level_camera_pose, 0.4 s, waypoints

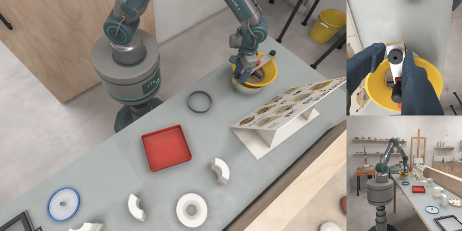R 300 780 609, 0 100 0, -24 0 97, 36. Base. Camera 928, 0 90 45, 100 0 0
R575695402500600500476500597036 B500500500

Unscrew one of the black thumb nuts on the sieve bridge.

R579695401500600500567500574036
